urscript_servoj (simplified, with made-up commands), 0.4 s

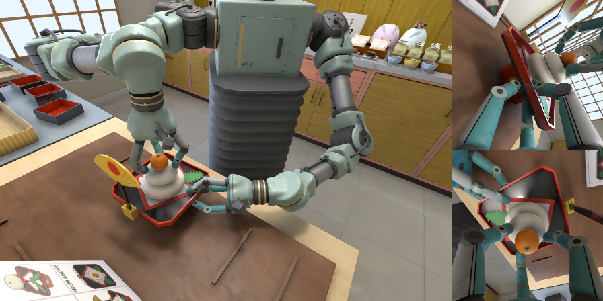R joints 80 57 -71 119 134 -126 -162, 424 -288 158, 1 0 -100, -4 -100 0, 56, tips 0 -35 145, 18 29 144, -39 5 144. L joints 48 10 -71 77 -64 41 -93, 451 -214 76, -11 -99 -12, -2 -12 99, 0, tips 0 11 145, 4 -5 146, -6 -5 145. Torso joints 346. Base. Camera 816 -183 515, -77 10 -63, 8 100 5
right: servoj([1.3931, 1.0033, -1.2401, 2.0818, 2.3469, -2.2074, -2.8329])
right: rq_move(155)
right: set_thumb([0.000, -0.035, 0.145])
right: set_index([0.018, 0.029, 0.144])
right: set_middle([-0.039, 0.005, 0.144])
left: servoj([0.8349, 0.1729, -1.2420, 1.3520, -1.1135, 0.7238, -1.6219])
left: rq_move(254)
left: set_thumb([0.000, 0.011, 0.145])
left: set_index([0.004, -0.005, 0.146])
left: set_middle([-0.006, -0.005, 0.145])
set_torso([0.346])
set_base([0.000, 0.000, 0.0000])

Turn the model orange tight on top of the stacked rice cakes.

right: servoj([1.4197, 1.0049, -1.2480, 2.0869, 2.3743, -2.2178, -2.8197])
right: rq_move(137)
right: set_thumb([0.000, -0.040, 0.146])
right: set_index([0.035, 0.021, 0.147])
right: set_middle([-0.036, 0.019, 0.146])
left: servoj([0.8351, 0.1748, -1.2422, 1.3519, -1.1136, 0.7232, -1.6203])
left: rq_move(190)
left: set_thumb([0.000, -0.015, 0.127])
left: set_index([-0.029, 0.017, 0.111])
left: set_middle([0.026, 0.015, 0.113])
set_base([0.000, 0.000, 0.0003])
